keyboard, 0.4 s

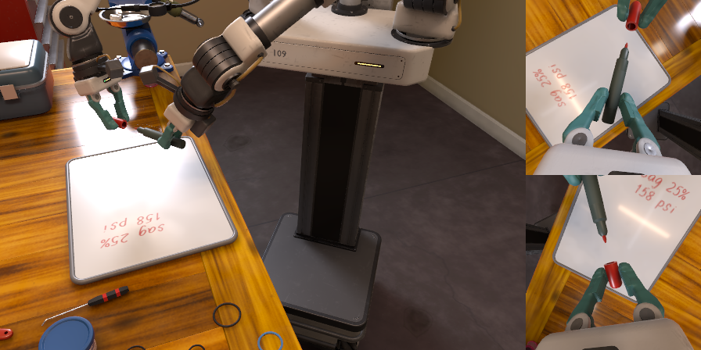R -285 430 731, 28 94 -20, -46 -5 -89, 15. L -170 432 670, -53 82 22, 45 5 89, 15. Camera 556, 0 61 79, 100 0 0

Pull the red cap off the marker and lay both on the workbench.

R> a3 f1 w10 x4 L> x9
